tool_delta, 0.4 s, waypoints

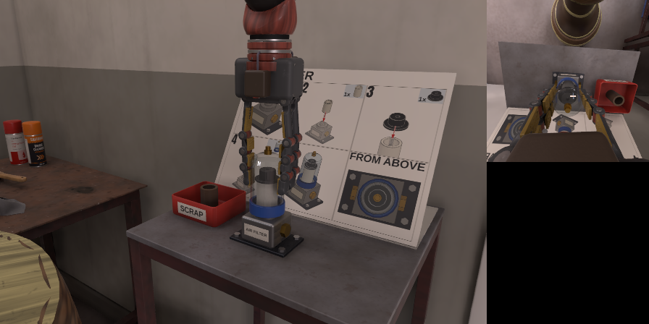R 37 191 562, 0 100 0, -87 0 49, 52. Camera 305, 0 29 96, 100 0 0

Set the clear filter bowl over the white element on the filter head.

R499500499500500497510
